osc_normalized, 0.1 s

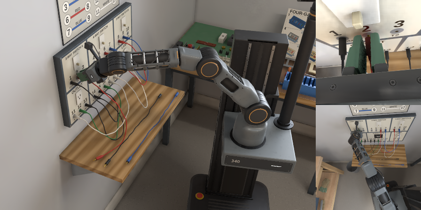R 144 -699 339, -22 -81 -54, -96 26 -1, 11. Base. Camera 1388 -237 1213, -78 -10 -62, -15 99 3

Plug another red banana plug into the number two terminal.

[-0.005, -0.019, -0.004, -0.012, 0.001, -0.001, 1.00, 0.000, 0.000, 0.000]
